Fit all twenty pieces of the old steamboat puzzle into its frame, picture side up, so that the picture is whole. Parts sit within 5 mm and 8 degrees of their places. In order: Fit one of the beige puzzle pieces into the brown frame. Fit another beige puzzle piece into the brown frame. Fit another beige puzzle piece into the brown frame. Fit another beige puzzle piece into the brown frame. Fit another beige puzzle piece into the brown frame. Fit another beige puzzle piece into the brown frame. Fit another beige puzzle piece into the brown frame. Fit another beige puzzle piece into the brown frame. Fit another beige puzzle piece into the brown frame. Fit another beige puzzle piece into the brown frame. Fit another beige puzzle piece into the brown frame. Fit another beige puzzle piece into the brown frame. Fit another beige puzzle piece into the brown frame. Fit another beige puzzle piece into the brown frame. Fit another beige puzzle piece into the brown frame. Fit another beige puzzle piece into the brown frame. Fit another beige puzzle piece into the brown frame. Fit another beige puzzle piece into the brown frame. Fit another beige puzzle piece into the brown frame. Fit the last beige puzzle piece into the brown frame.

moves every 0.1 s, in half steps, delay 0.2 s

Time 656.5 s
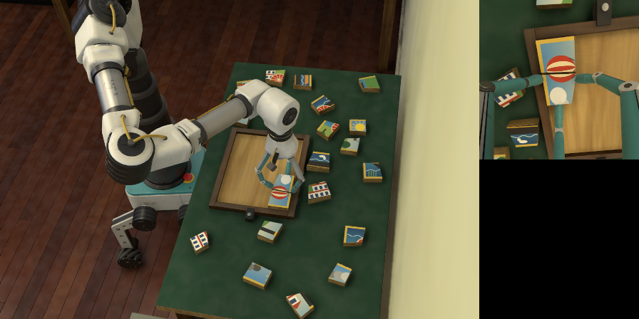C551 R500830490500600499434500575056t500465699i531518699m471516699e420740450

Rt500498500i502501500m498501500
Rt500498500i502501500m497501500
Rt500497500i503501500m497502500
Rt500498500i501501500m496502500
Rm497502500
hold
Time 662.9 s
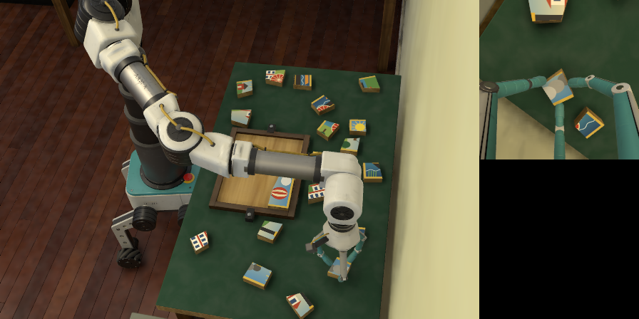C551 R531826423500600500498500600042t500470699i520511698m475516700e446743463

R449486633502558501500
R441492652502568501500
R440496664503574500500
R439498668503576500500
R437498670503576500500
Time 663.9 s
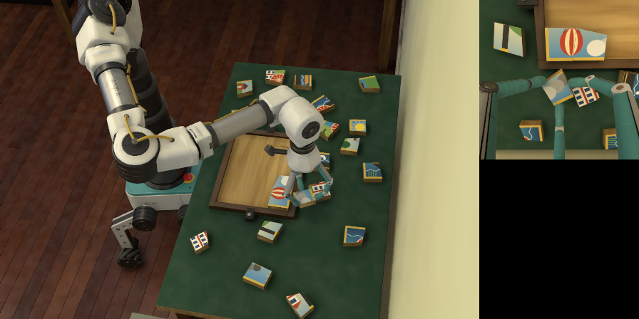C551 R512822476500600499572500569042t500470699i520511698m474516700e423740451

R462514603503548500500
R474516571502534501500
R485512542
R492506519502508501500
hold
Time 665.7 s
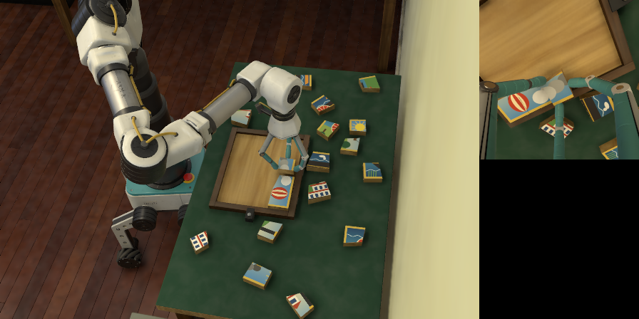C551 R503825503500600500595500532042t500470699i520511698m474516700e426745453

R502520494
R502514494t500505499i500499500m505494498
Rt500502500i500499500m502498500
Rt500499500i500501500m499500500
Rt500498500i501501500m499500500
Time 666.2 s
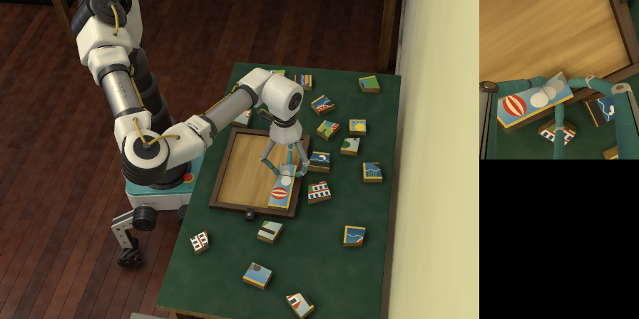C551 R503830501500600500595500532043t500470699i520511699m474516700e426747453

Rt500498500i502501500m498501500
Rt500498500i503502500m498501500
Rt500496500i506504500m496502500
Rt500497500i508505501m497501500
hold
hold
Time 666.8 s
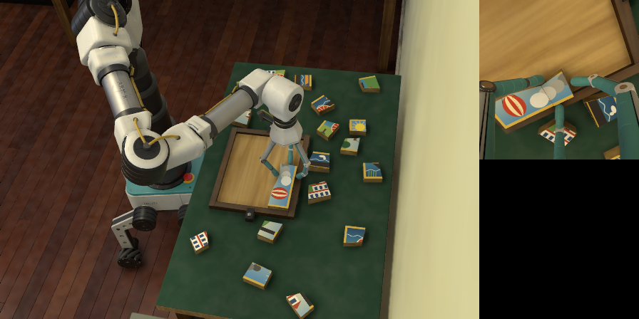C551 R503831501500600500595500532053t500465699i525515699m470518700e426747453

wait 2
R497480500i501500500
R495464496
R492454484501498498500
R486454466t500497500i503502500m498501500
R478462434500494500500t500496500m497501500
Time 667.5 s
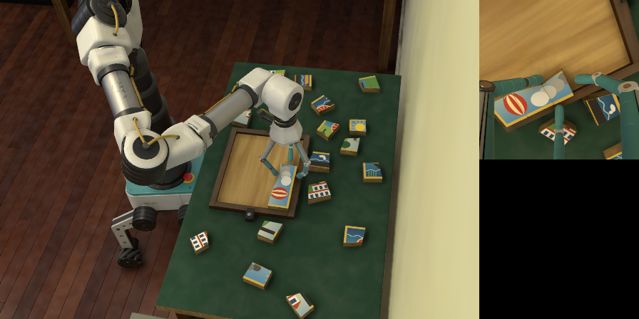C551 R503829501500600500595500532058t500465699i530517700m469518700e426746453

R470472402500492500500
R461482375500490500500
R456490356500488500500
R452494348500488500500
R453496343498486499500
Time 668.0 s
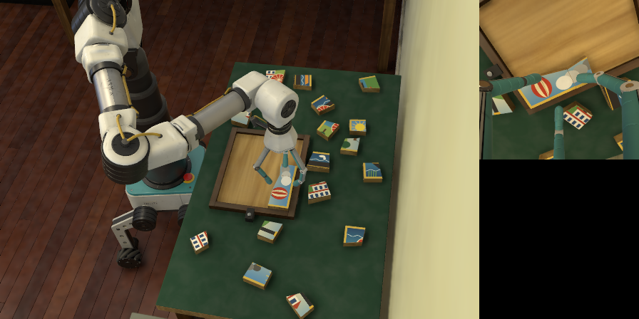C551 R499822487500600500593500536064t500461699i533519700m467519700e416737448

R451496342498486499500
R451496342498486499500
R451496342499488502500
R452498345499488502500
R456506356497488500500
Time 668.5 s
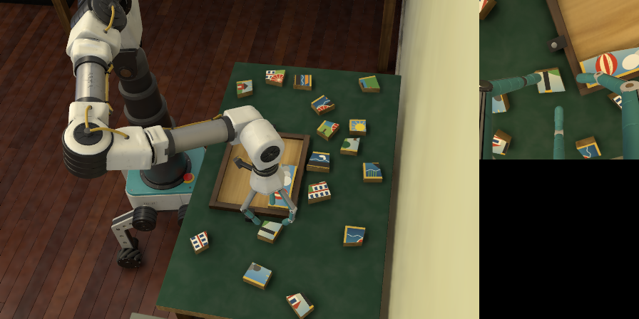C551 R490822456501600501589499545064t500461699i533519700m467519700e401724445

R461514375498490499500
R469522404498492499500
R478526434
R486520463
hold
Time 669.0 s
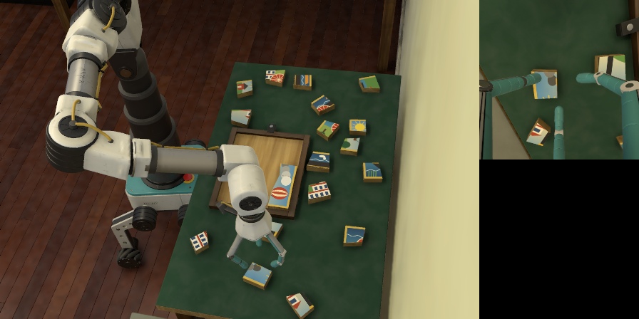C551 R482824428501600501586499551064t500461699i533519700m467519700e396719444

hold
hold
hold
R501510506499496502500
R501522506499492502500
R501530506
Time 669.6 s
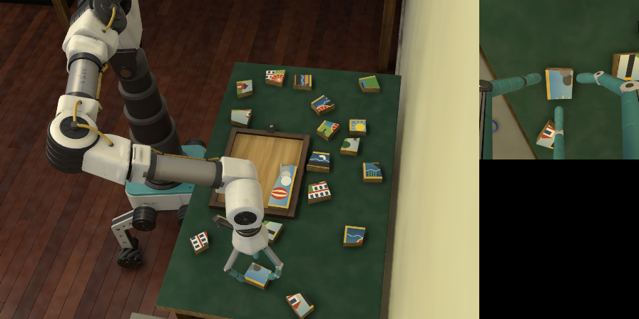C551 R481827423501600500585499552064t500461699i533519700m467519700e396719444

R500526503
R499516502
hold
R498500503
Rt500502500i498499500m503499500
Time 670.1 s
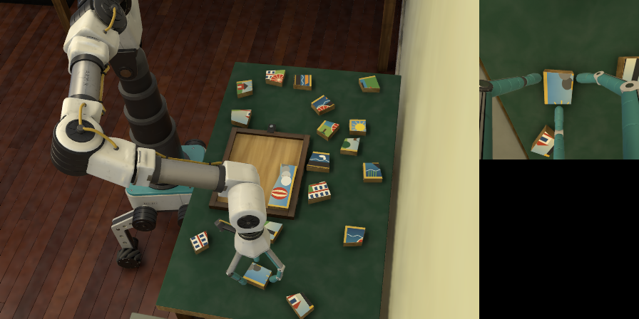C551 R481832424500600500584500555064t500461699i533519700m467519700e398722444

R498498503t500508500i496497500m505497500
Rt500510500i496497500
Rt500505500i495497500m505497500
Rt500501499i497498499m503498499
Rt500505499i492495498m508495498
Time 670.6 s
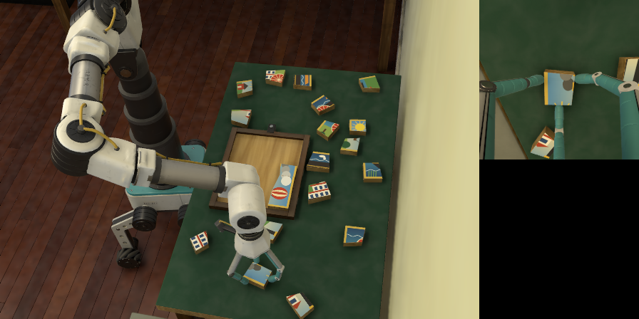C551 R481833424500600500584500555055t500467699i530517700m470517700e398722444

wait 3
R498488503
R498476503
R499458504501498498500
R499446507501496498500
R504446521500488500500
R509454540500478500500
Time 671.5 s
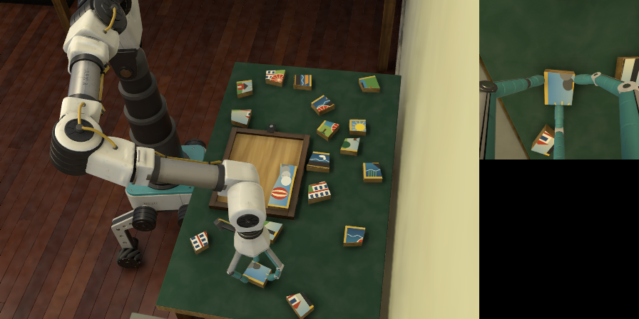C551 R481830424500600500583500555053t500467699i529517699m472517699e397721444

R517466572500460500500
R525476601500444500500
R531486629500428500500
R536492648500416500500
R539496658500410500500
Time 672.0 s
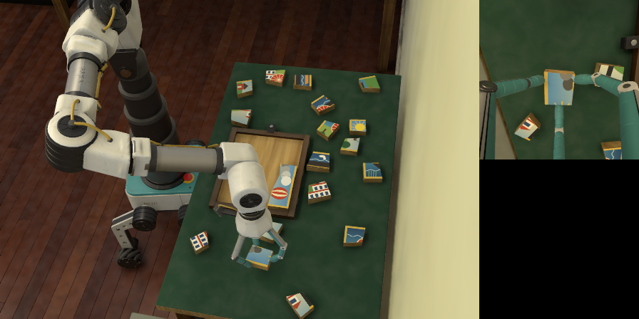C551 R483823431500600500575500566053t500467699i529517699m472517699e396719444

R540496662500408500500
R539496663500406500500
R542496663500406500500e565556511
R541498665500406500500
R542496663500406500500
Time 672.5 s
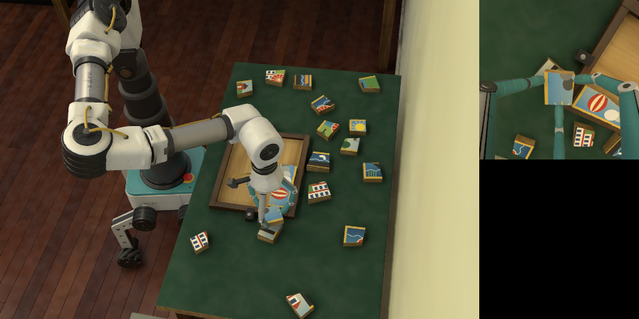C551 R490822460500600500526500597053t500467699i529517699m472517699e403726445

R541498665500406500500
R539500661500408500500
R536502648501416498500
R531508629501426498500i494495499m506496499
R523512600500444500500
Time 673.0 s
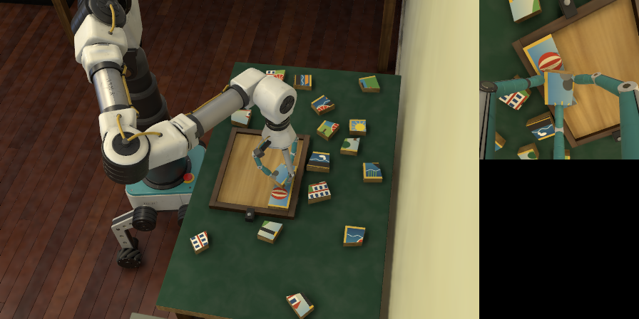C551 R499822492500600500462500592053t500467699i529517699m472517699e420740450

R515514571500460500500
R507510539
R504504518
hold
hold
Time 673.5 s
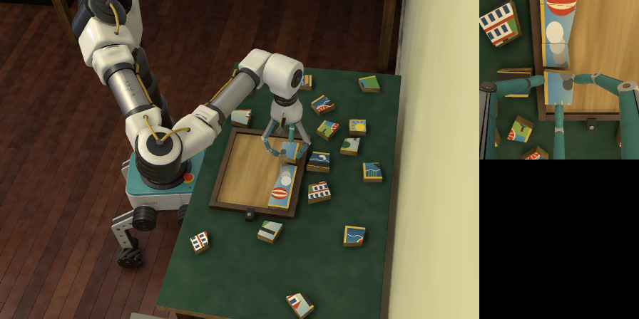C551 R505824514500600500425500567053t500467699i530516699m472516700e433749457

hold
R497510498498500499500
R497522495
R497530495
R499528494
R501520496
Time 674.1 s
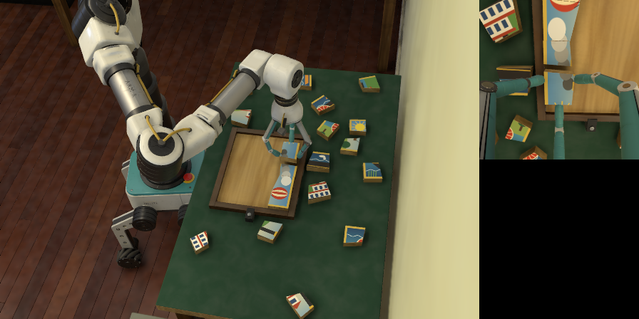C551 R505826514500600500425501566053t500467699i530516699m472516700e433749457

R501514496t500504499i495497499m504496499
Rt500501500i498499500m501499500
Rt500499500i501500500m500501500
Rt500499500i501501500m499501500
Rt500498500i502501500m498501500
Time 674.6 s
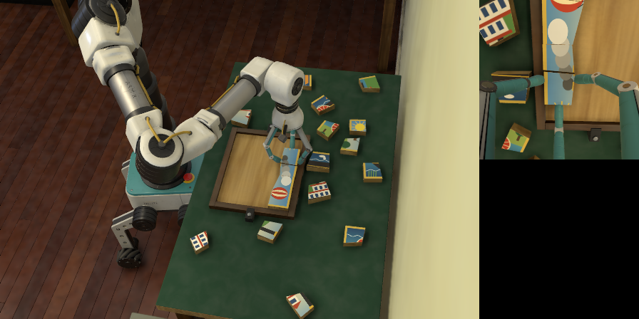C551 R505831513501600500425501566054t500467699i530517700m471516700e433751457

Rt500498500i502501500m498501500
Rt500497500i503501500m497502500
Ri501501500m498501500
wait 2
R500480503
R505464504500502500500
R517452511500504500500
R534452522500508500500
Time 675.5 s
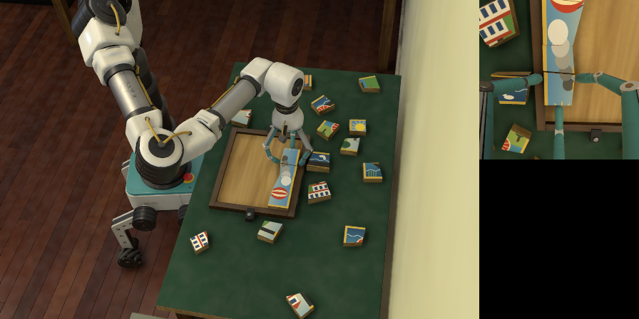C551 R505830513501600499425501566062t500463699i533519700m468519700e433751457

R564462538500516500500
R592474555500524500500
R619484569500530500500e608526580
R637490578500534500500
R646494582500536500500
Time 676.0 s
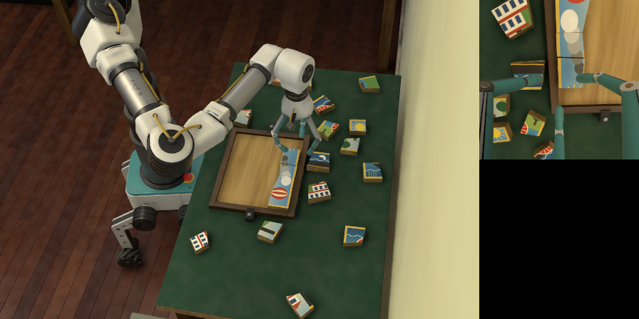C551 R514823517500600500430500571062t500463699i533519700m468519700e441752462

R647496585498536499500
R636504579498534499500
R618510570500530497500
R589520552500522497500
R561528536500516497500
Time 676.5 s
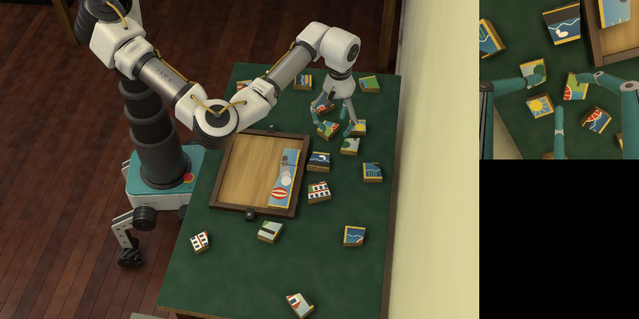C551 R542822533499600500449500586062t500463699i533519700m468519700e465756485

R534524519
hold
hold
hold
hold
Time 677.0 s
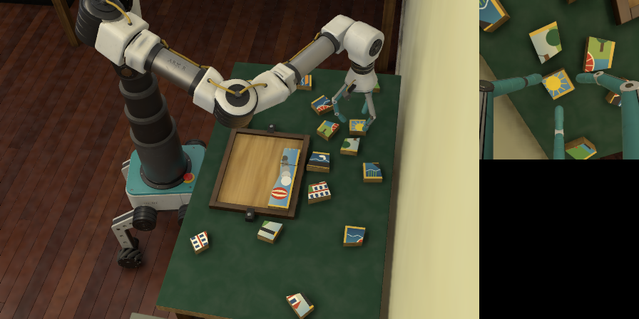C551 R555827540499600500458500591062t500463699i533519700m468519700e473757498

R498512503
R498524503
R498532503
R499528502
R499518502
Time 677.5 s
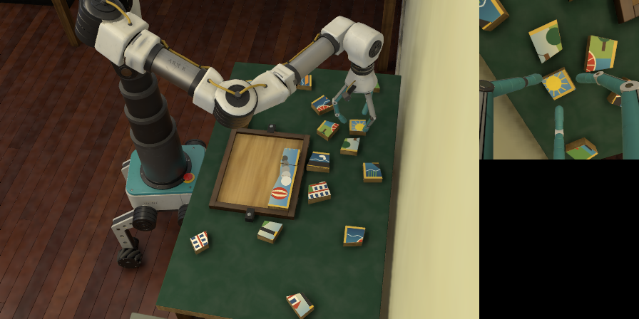C551 R555829540500600500459500591062t500463699i533519700m468519700e473757498

R499508502500500497500
hold
Rt500503500i497499500m503498500
Rt500508500i493496500m507496500
Rt500512500i490494500m511494500
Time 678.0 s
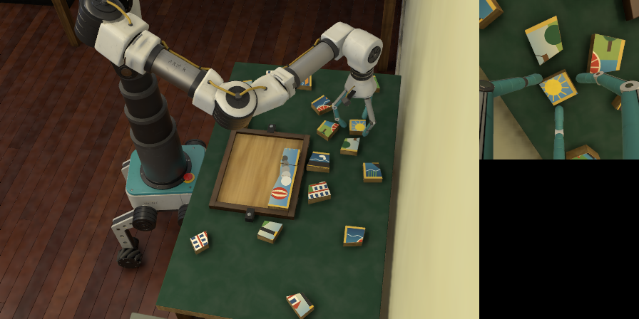C551 R556833540501600500459501591062t500463699i533519700m468519700e472759499

R498498503t500502500i498498500m503499500
Rt500504498i495497498m507495497
Rt500504498m506494497
Rt500507499i493497499m508493498
hold
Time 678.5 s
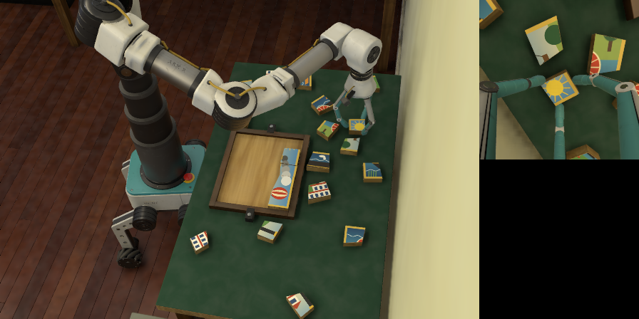C551 R556833540501600500459501591050t500468699i527515699m473517700e472759499

hold
hold
R499486502499500502500
R499474502500500503500
R497458500500502503500
R493448499502504501500
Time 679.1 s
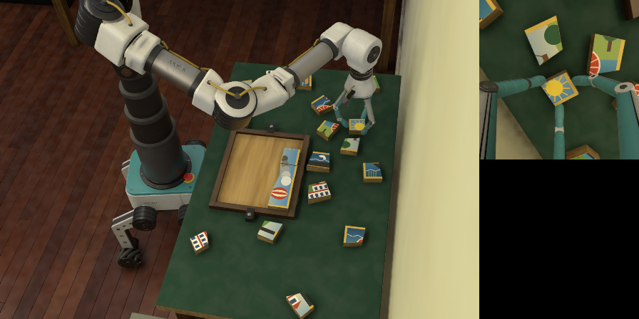C551 R556832540501600499459501591049t500469699i525515700m473516700e472759499

R484448498500512500500
R475454496500522500500m507493498
R456466491499542502500e479498465
R438476484500560500500e466510453
R419488480499580502500e452518442
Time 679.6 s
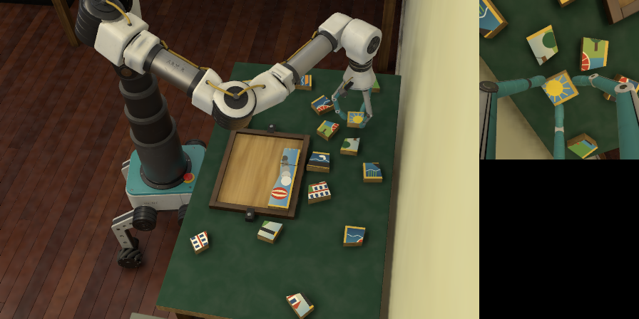C551 R553823540500600500465500594049t500469699i525515700m473516700e472757497

R409492477500590500500
R403496474500598500500
R400496475500600500500
R399496474499602502500
R399496474499602502500
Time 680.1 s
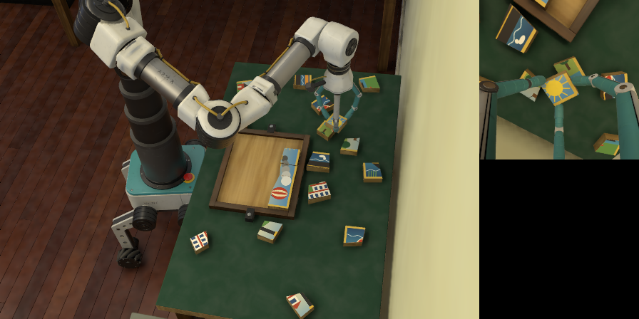C551 R538822535500600500521500598049t500469700i525515700m472516700e463760485

R400498475499602502500
R400498475499600502500
R409502477500592500500
R419508480500582500500
R438514484500562500500i496497498m507493498
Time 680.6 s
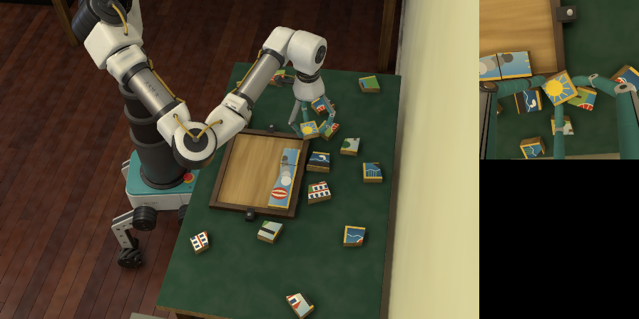C551 R520822530500600499574501567049t500469700i525515700m472516700e449765474

R456516491499544502500
R475512496499524502500
R487506500499512502500
hold
hold
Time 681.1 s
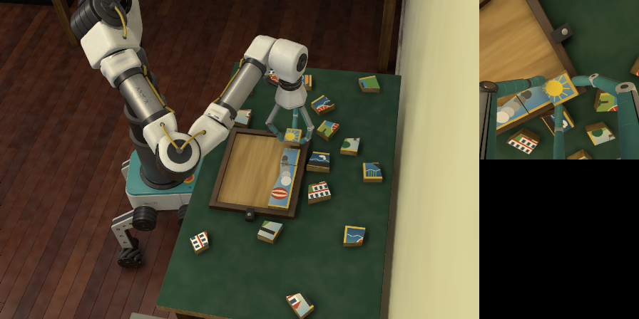C551 R508824527499600499595501530049t500469700i525515699m472516700e439767469

hold
R500508503500498500500i496498499
R502518501498496499500
R502520497
R502516494496498499500
R501510498486500502500e515500510
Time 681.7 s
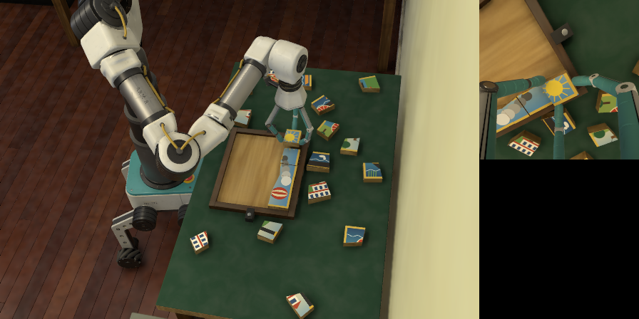C551 R508826527499600499596501530049t500469700i525515699m472516700e439767469

R501510506476500504500e537496521
R503506512472500506500i497498500e549494528
R502504514473500505500t500505499i498498500m506495499e546492529
Rt500502500i499499500m502498500e531494519
Rt500499500i500500499m499500500
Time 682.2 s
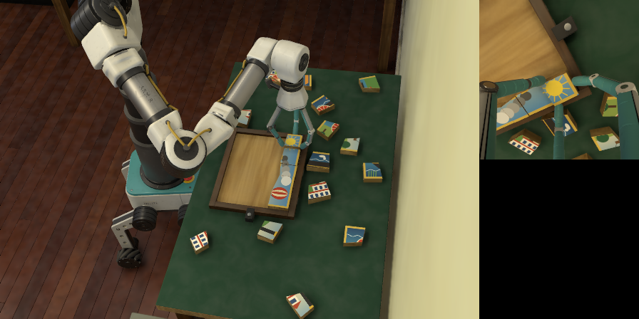C551 R508829526497599489595506530049t500469700i525515699m472516700e443768472

R498498503t500499500i501501500m499500500
Rt500498500i502501500m498501500
Rt500498500i502502500m498501500
Rt500496500i503502500m497501500
Rt500497500i503502500
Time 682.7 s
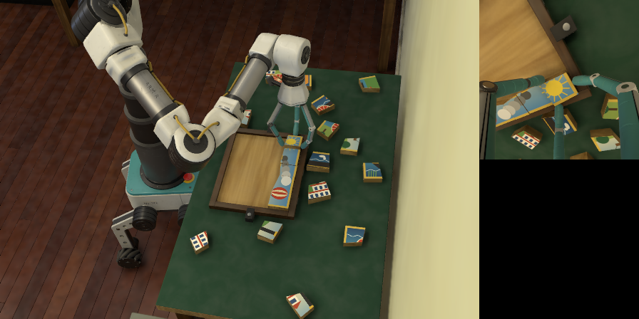C551 R508829526496598482595509529053t500467700i527516699m471517700e447767475

Ri503501501m499501500
hold
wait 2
R500482500e508480493
R504466501500502500500e516462487
R517450501501506498500e522446485
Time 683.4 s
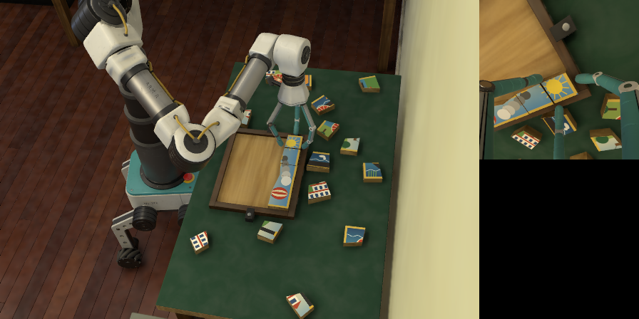C551 R508829526496598482595509529060t500463700i531518700m468518700e447767475

R534448499504512498500t500498500i502501500m498501500e527438485
R563460494508522496500t500497500i503502500m497502500e533436493
R593474489512532494500e536450506
R621486486515542491500e541472522
R638494484517546491500e544490537
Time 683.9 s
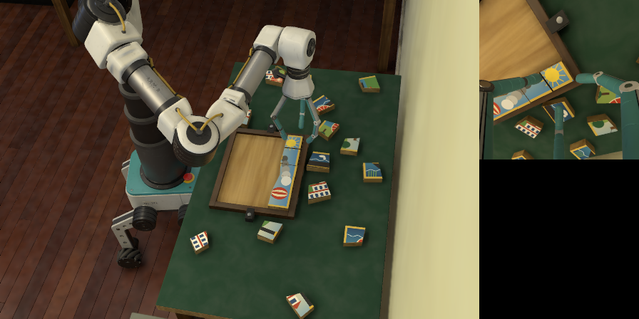C551 R513822526497599484597508524064t500461700i533519700m467519700e452758473

R635500484517544491500e545498543
R621510486516540492500
R591526488512530494500
R563538491508522493500
R534534496504512495500
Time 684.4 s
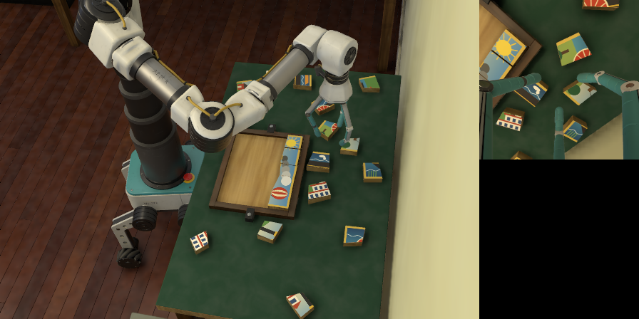C551 R538821524498600496600502496066t500460700i534520700m466520700e461754480

hold
hold
hold
hold
R499510502501502498500
